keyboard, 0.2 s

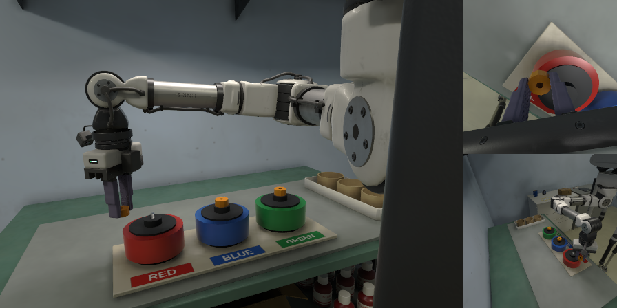R -223 211 533, -1 100 0, 27 0 96, 27. Base. Camera 1140, -1 21 98, 100 4 0

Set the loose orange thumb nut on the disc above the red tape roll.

> d36 r14 w13 q3 x27
